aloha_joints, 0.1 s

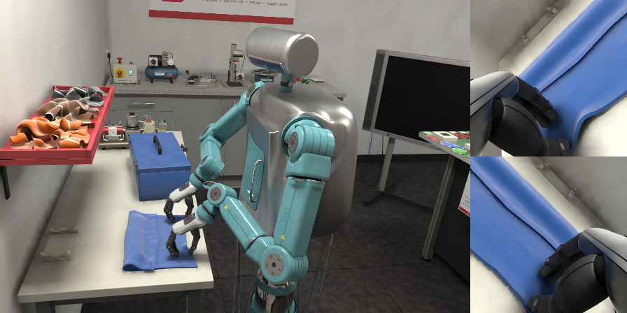R joints 36 40 -81 129 0 -89 83, 341 -121 21, 2 0 -100, 100 -1 2, 27, tips 15 26 124, 21 68 126, 4 68 126. L joints 15 23 -58 125 -12 -91 59, 341 75 21, 2 0 -100, -100 1 -2, 27, tips 15 -26 124, 21 -68 126, 4 -68 125. Torso joints 387. Base. Camera 441 1133 768, -21 -91 -37, -98 20 6
[0.259, 0.400, -1.013, 2.178, -0.202, -1.594, 1.036, 0.28, 0.015, -0.026, 0.124, 0.021, -0.068, 0.126, 0.004, -0.068, 0.125, 0.636, 0.691, -1.407, 2.251, 0.002, -1.560, 1.453, 0.28, 0.015, 0.026, 0.124, 0.021, 0.068, 0.126, 0.004, 0.068, 0.126, 0.387, 0.000, 0.000, 0.000]

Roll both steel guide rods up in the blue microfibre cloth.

[0.255, 0.401, -1.015, 2.171, -0.207, -1.585, 1.040, 0.29, 0.016, -0.025, 0.124, 0.021, -0.068, 0.125, 0.004, -0.069, 0.125, 0.634, 0.690, -1.406, 2.246, 0.009, -1.559, 1.450, 0.28, 0.015, 0.025, 0.124, 0.021, 0.068, 0.126, 0.004, 0.068, 0.126, 0.387, 0.000, 0.000, 0.000]
